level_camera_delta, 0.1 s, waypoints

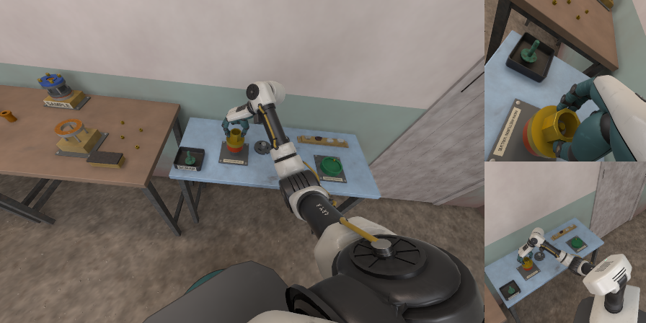R 13 532 537, 0 100 -1, -97 0 24, 36, tips 9 20 124, 25 71 125, 7 73 125, -10 42 57, -22 42 51. Base. Head -30 45. Camera 655, 6 80 60, 100 -8 0

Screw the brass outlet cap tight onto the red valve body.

R501500500501523500484t520543482i496478493m498476490r501499500l501499500 B500500500 E501500
